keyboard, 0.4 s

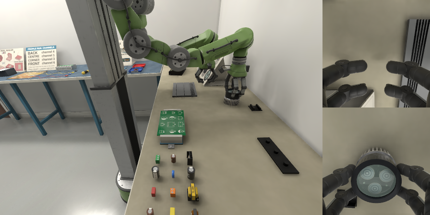R 353 348 701, 1 100 0, -1 0 100, 57, tips 19 -36 146, 18 37 146, -18 35 146, -18 -35 146. L 252 353 874, 0 100 0, -99 0 12, 24, tips 18 20 130, 18 -20 131, -18 -20 131, -18 20 131. Base. Camera 413, -4 51 86, 100 8 0

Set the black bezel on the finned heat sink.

R> e46 x15
